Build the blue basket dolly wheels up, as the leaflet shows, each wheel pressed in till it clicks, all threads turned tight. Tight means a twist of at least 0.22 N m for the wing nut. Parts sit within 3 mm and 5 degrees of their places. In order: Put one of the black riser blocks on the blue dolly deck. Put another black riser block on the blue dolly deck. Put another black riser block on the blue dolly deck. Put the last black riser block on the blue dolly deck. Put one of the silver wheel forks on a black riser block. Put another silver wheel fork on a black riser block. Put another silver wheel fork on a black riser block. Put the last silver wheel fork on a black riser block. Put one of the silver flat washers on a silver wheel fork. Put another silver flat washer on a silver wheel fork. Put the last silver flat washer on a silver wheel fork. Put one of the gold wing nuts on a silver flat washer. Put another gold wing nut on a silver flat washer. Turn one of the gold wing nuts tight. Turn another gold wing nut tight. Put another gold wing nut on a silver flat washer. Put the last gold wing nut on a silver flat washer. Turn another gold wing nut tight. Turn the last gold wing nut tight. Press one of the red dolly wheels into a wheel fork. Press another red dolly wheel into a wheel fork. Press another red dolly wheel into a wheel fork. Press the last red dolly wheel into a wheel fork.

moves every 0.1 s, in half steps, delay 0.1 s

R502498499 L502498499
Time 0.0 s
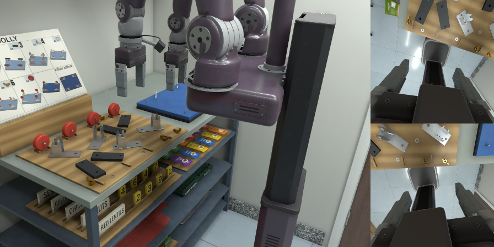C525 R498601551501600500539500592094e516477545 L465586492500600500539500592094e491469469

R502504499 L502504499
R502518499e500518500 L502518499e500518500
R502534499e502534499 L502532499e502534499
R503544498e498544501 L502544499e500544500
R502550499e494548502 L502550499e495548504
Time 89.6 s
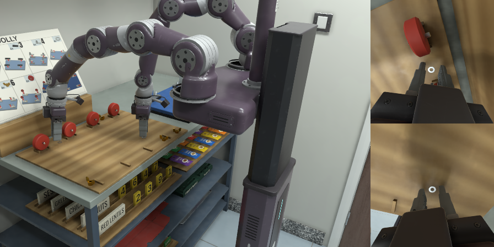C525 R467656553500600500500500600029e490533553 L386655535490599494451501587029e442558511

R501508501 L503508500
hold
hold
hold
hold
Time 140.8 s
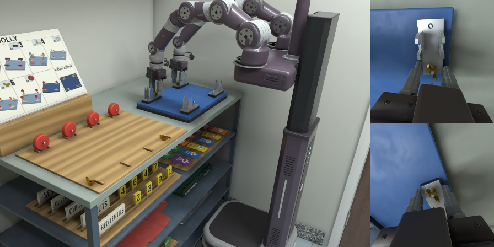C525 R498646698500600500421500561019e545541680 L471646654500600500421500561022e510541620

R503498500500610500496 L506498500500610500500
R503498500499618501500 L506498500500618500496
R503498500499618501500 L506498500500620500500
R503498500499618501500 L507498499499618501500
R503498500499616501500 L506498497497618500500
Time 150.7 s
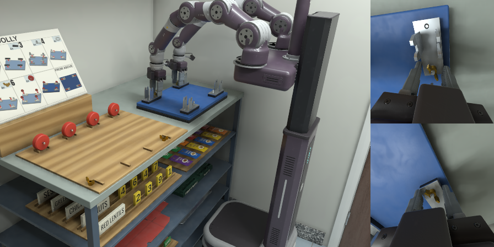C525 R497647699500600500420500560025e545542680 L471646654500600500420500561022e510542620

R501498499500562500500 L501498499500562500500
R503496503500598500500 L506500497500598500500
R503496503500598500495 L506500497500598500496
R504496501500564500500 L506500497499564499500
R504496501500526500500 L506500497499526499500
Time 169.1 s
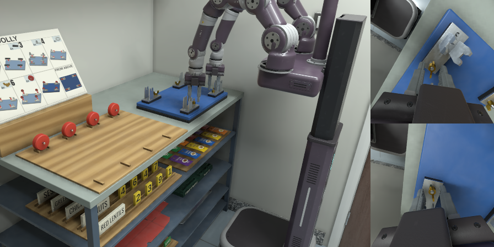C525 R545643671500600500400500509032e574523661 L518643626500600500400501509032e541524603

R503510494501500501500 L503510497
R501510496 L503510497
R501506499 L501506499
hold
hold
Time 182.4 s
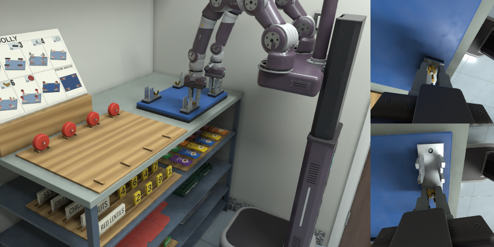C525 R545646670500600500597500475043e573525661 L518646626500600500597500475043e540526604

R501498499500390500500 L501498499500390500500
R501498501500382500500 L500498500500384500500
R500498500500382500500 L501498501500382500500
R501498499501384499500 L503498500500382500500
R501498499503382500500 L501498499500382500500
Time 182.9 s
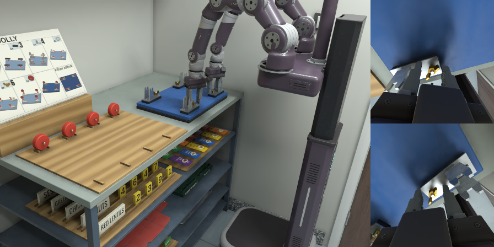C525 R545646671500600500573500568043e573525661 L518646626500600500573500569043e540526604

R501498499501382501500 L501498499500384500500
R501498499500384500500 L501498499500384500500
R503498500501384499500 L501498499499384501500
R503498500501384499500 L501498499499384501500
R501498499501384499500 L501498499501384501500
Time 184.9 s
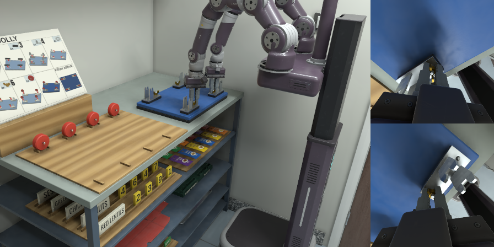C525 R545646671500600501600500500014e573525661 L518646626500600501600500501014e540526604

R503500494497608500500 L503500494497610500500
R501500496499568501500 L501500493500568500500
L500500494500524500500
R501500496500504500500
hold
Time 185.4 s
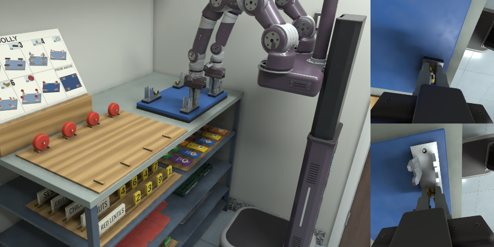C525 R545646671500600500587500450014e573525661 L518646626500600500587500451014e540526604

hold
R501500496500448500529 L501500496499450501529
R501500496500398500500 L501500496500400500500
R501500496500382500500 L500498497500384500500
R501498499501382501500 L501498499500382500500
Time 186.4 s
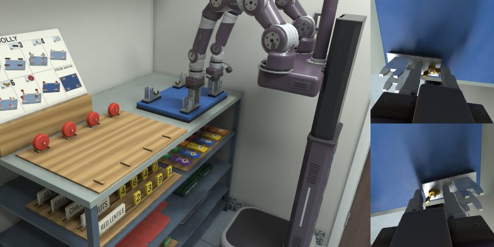C525 R545647671500600500536500593043e573525661 L518646626500600500536500593043e540526604

R501498499501384499500 L501498499500384500500
R501498499503382500500 L501498499500382500500
R501498499501384501500 L501498499500384500500
R503498500500384500500 L501500499500384500500
R503498500501398499469 L501500499501398501469
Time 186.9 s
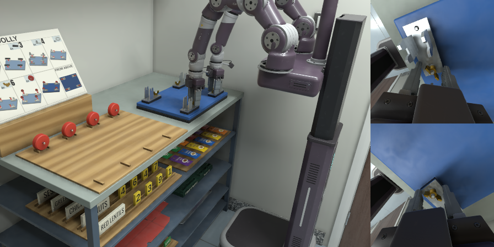C525 R545646671500600500432500573043e573525661 L518646626500600500431500573043e540526604

R501498499500482500500 L503498500501484501500
R501498499500572500500 L503498500500572500500
R506500500500612500496 L503498500500610500496
R506500500499618501500 L504498499500616500500
R506500500499620501500 L504498499499618501500
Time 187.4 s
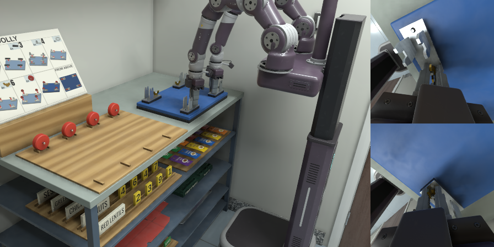C525 R545647671499600500476499597014e573525661 L518646626500600501476500597014e540526604

R506500497497620500500 L504498499499618501500
R506500497497618500500 L503498497500618500500
R507500496497618500500 L503498497499618499500
R507500496499620501500 L504498496499618499500
R506500494499620501500 L504498496500616500500
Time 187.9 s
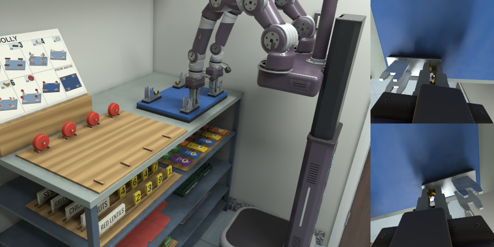C525 R545647671500600501577500563014e573525661 L518646626500600500578500563014e540526604

R506500494499618501500 L504498496499616501500
R504500493499618501500 L503498494499618501500
R504500493499618501500 L501498496500618500500
R501500493499602501529 L501498496500600500529
R501498493499520501500 L501498496500518500500
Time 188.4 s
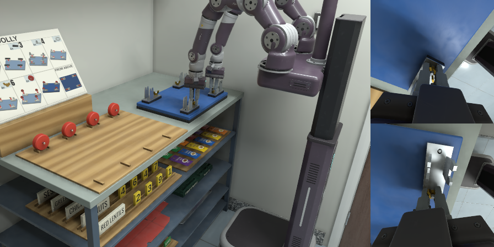C525 R545647671500600501593500463017e573525661 L518646626500600500593500462033e540526604

R500498494499432501500 L500498497500430500500
R501498499500392500500 L501498499500390500500
R501500501500382500500 L500498500500382500500
R501500499500384500500 L500498500500384500500
R501498499500384500500 L501498499500382500500
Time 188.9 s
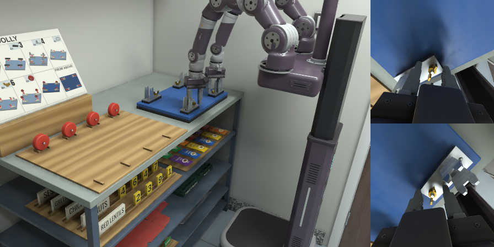C525 R545647671500600500587500550043e573526661 L518646626500600500586500550043e540526604

R501498499503382500500 L501498499500382500500
R501498499503382500500 L503498500500382500500
R501498499501384499500 L503498500500384500500
R503498500500382500500 L501500499500384500500
R503498500500382500500 L501500499500382500500
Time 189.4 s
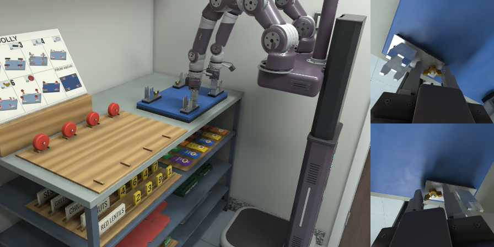C525 R545647671500600500481500598043e573525661 L518646626500600500481500598043e540526605

R501498499501384499500 L501498499500384500500
R501498499503382500500 L501498499501384501500
R501498499501392501500 L501498499501390501500
R501498499500434500500 L501498499500432500500
R501498499500478500500
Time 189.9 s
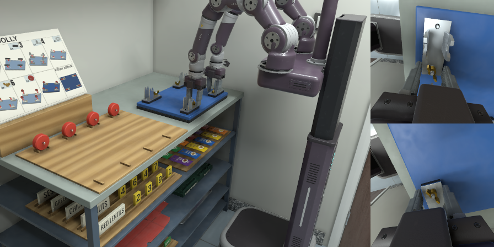C525 R545647671500600500413500550043e573525661 L518646626500600500413500549043e540526604

L503498500500498500500
hold
R501498499500508500469 L501498499500508500469
R501498499500550500500 L501498499500550500500
R501500499500594500500 L501498499500594500500
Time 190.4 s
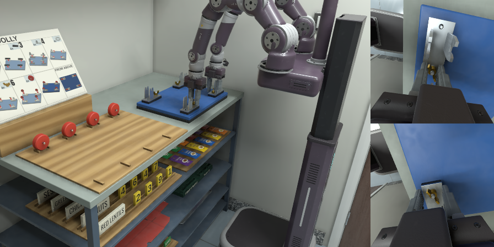C525 R545647671500600500429500571014e573525661 L518646626500600500429500570014e540526605

R504500499500614500496 L503498497500614500496
R504500499499616501500 L503498497500616500500
R503500497499616501500 L503498497500618500500
R504500496497618500500 L503498497500618500500
R504500496497618500500 L503498497500616500500
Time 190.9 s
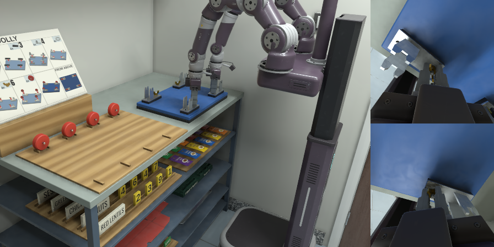C525 R545647671499600500521500598014e573525661 L518646626500600500521500598014e540526604

R504500496497618500500 L503498497500618500500
R504500496497616500500 L503498497500616500500
R504500496497616500500 L503498497500616500500
R503500494497618500500 L501500496500618500500
R503500494499618501500 L501500496500618500500
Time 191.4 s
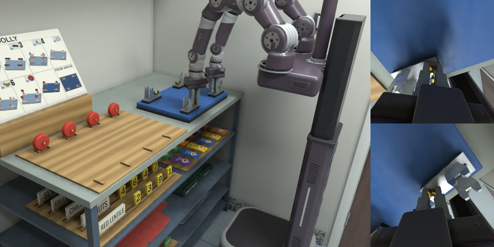C525 R545647671500600500597500523014e573525661 L518646626500600500597500523014e540526604

R503500494499616501500 L501500496500616500500
R503500494499600501529 L501500496500600500529
R503500494499518501500 L501498496500518500500
R500500494500430500500 L500498497501428501500
R500498497500390500500 L501498499500390503500
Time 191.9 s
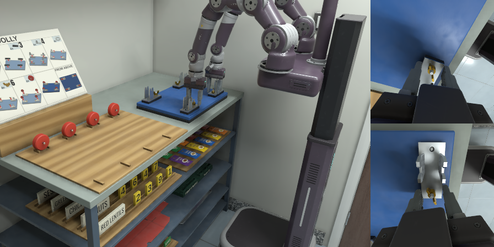C525 R545647670500600501599500485043e573526661 L518646626500600500599500486043e540526604

R501498499500382500500 L501498499500384500500
R501498501500382500500 L501498501500384500500
R501498501500382500500 L501498501500382500500
R501498499501384499500 L501498499500382500500
R503498497503384500500 L501498499500382500500
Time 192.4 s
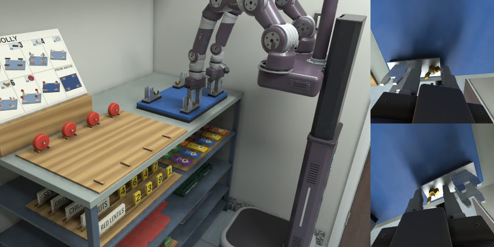C525 R545647671500600500547500588043e573526661 L518646626500600500546500589043e540526605

R501498499501382501500 L501498499500382500500
R501498499500382500500 L501498499501384501500
R501498499501382499500 L501500499501384501500
R503500500503384500500 L501500499500384500500
R503500500503384500500 L501498499500384500500
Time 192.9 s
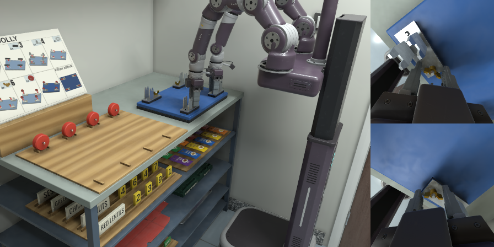C525 R545647671500600500440500580043e573526661 L518646626500600499440500580043e540526605

R501498499501400499469 L503498500501398501469
R501498499500482500500 L503498500501482501500
R501498499499568501500 L501498499500570500500
R506498500499608501496 L503498497500608500496
R506498500499618499500 L503498497500616500500
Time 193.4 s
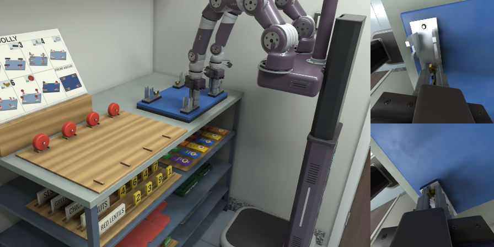C525 R545647671499600500463499593014e573525661 L518646626500600500464500593014e541526604

R506498497499620499500 L503498497499616499500
R506498497497618500500 L503498497499616499500
R507498496499618501500 L503498497500616500500
R507498496499618501500 L503498497500616500500
R506498494497618500500 L503498497500614500500
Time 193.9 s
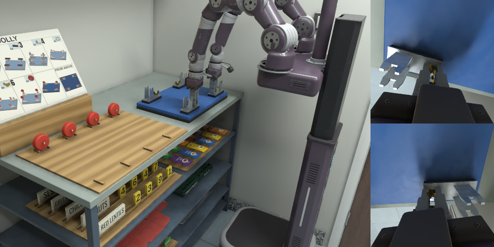C525 R545647671499600501567500574014e573525661 L518646626500600500567500574014e540526604

R506498494497618500500 L503498497500614500500
R504498493497618500500 L501498496500614500500
R504498493497616500500 L501498496500614500500
R504500493497616500500 L501498496500614500500
R503500492499618501500 L501498496500614500500
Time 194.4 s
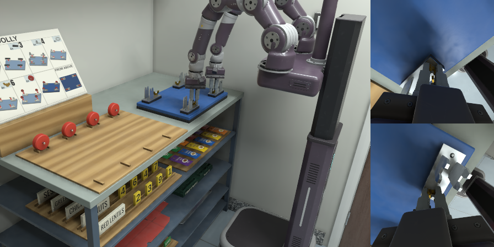C525 R545647671500600501597500475014e573526661 L518647626500600500597500474014e540526604

R501500493499618501500 L501498496500616500500
R501500493497610503500 L501498496500608500500
R500500494499572501500 L501498496501568501500
L501498496501526501500
hold
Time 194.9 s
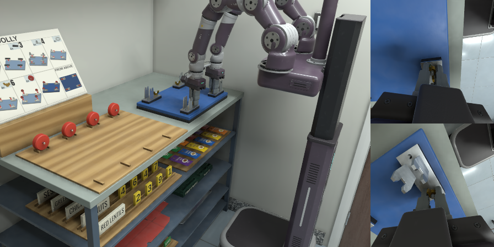C525 R545647671501600500565500424015e573526661 L518647626500600500565500424015e540526604

L501498496500506500500
hold
hold
R500500494500508503527 L501498496500504500527
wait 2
R501498499500504500500
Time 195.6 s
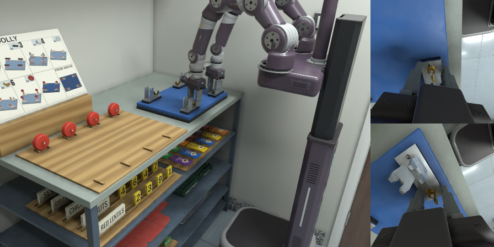C525 R545647670500600500564500423042e573526661 L518647626500600500563500423042e540526604

R503494500 L500496500
R503482500 L500482500
R501464499 L501464499
R499438499500496500500 L501438499500496500500
R493420501500486500507 L492420500501486501508
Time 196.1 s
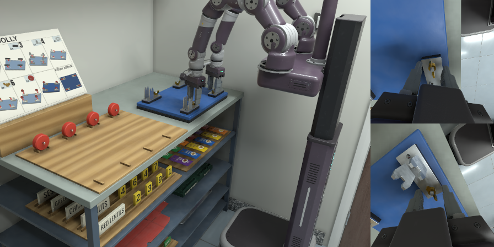C525 R545639671500600500564500423042e575519660 L518639626500600500564500423042e542520602

R472432511501456501500 L466432502501456501500
R450458521504424501508 L441458505501426501512
R437482525506410503500 L426482508503410503500
R433494526506408503507 L424496508504406504507
R436498526507408501500 L428498506506408503500
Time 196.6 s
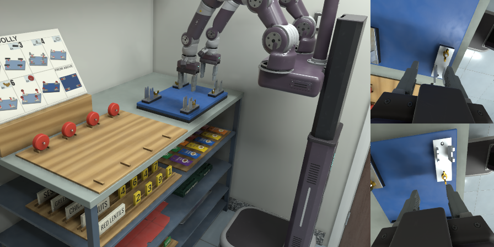C525 R533629675497600502596503471064e575517661 L504629627497600502596503471063e538517599

R440498525507406501507 L429498505506408503507
R440496522508408503500 L429498505507406504500
R439496523508408503506 L428498506508408503507
R439498523510408502500 L428498506510410502500
R443500522510416502503 L433498506510414502500
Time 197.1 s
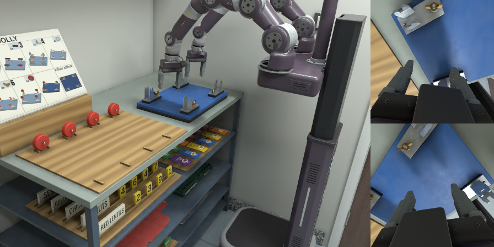C525 R514629683493600504577503563077e568527663 L482629630493600504577503563077e530526597

R457498516507436501500 L450498504507434501500
R474496511506458500500 L469498502504458501500
R490498504503478500500 L487496501501478501500
R500498500 L500496500501494501503
hold
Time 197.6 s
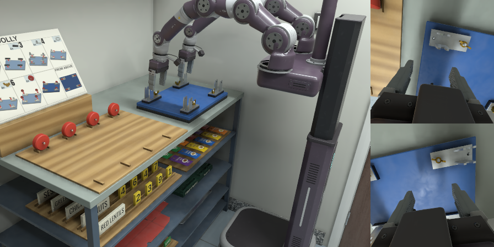C525 R506629686491600505550500587080e566532664 L473628630491600505549500587077e527531597

hold
hold
hold
B500502500
B502508500
B504517500
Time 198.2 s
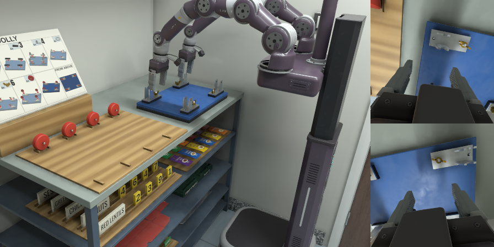C525 R506629685491599505550500586080e565532663 L473628630491599505550500587080e526531596

B506525499
B507533499
B509541500
B511548500
B512554499
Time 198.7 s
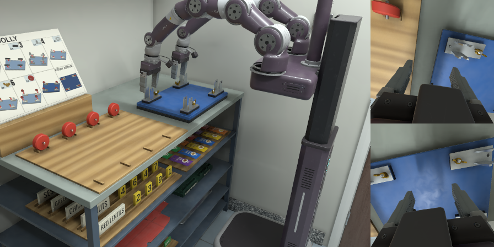C525 R492629670491599505550500586080e551532648 L459628615491599505550500587080e512531581

B513558499
B514561499
B514564499
B514566499
B515567499
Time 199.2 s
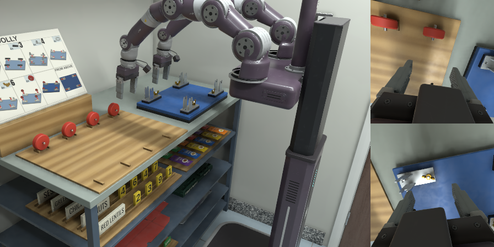C525 R471629647491599505551500586080e528532622 L438629592491599505550500587080e488531555

B515566499
B515564499
B514561499
B512557499
B511551499
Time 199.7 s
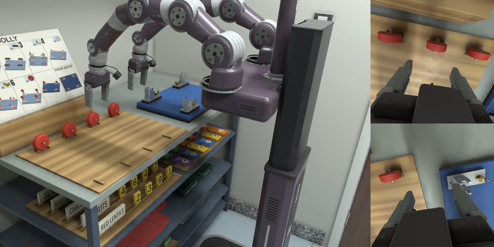C525 R446629621491599505551500586080e504532596 L413629566491599505550500586080e464531530

B510545499
B509538500
B507531500
B505523499
B503514499
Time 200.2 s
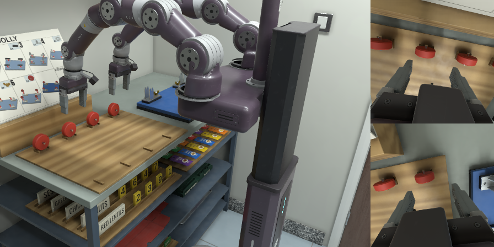C525 R431629604491599505551500586080e490532582 L397629549491599506551500586080e450531515

hold
hold
hold
hold
hold
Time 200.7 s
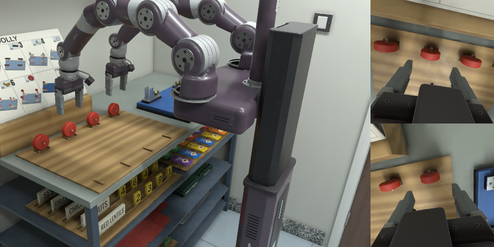C525 R431629604491599505552500586080e489532581 L397628549491599505551500586080e449531514

hold
hold
hold
hold
R500516500 L501514499
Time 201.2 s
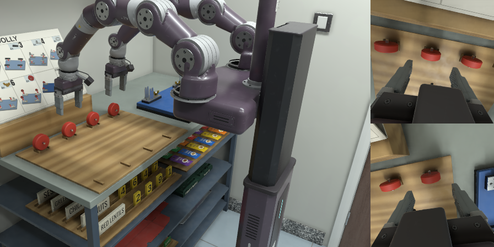C525 R430629603491599505551500586080e489532581 L396629549491599505551500586080e449531514

R494536497 L497534497
R492556497500498500500 L493556496
R489568500 L492570497
R492570503 L494572500
R497564503 L497562503
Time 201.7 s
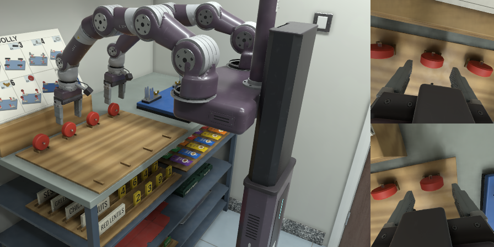C525 R428645604492600505551500586080e486547582 L394644548492600505551500586080e446544515

R500546503 L500544503
R500526500 L501526501
R501510499 L501510499
L503502497
hold
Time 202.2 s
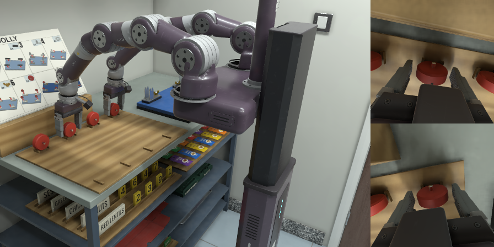C525 R427652604491600505551500586080e486554582 L394652548491599505551500586080e445551516

R503498500
hold
hold
R503498500501500501472 L503498500500500500472
hold
hold
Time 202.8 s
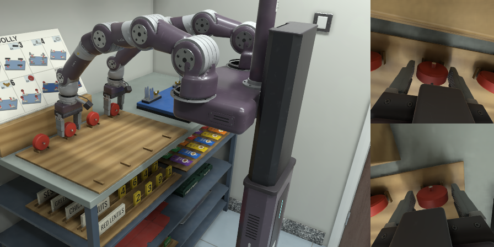C525 R427653604491599506551500586059e486554582 L394652549491599505551500586059e445552516

hold
R504490499 L501490499
R506476497 L504476499
R507452496500500500490 L506456497500500500490
R508426494 L510432496
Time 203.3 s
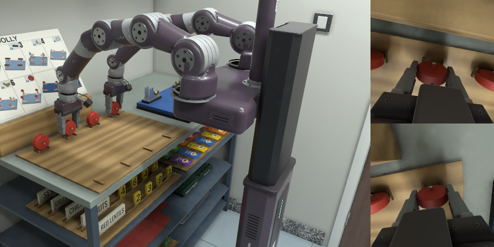C525 R428645604491599506551500586058e486548582 L394645548491599505551500586059e446547516

R511410494 L511414494
R511404494 L513408493
R524418504 L523418491
R547442524 L541438487
R562466542 L548460486
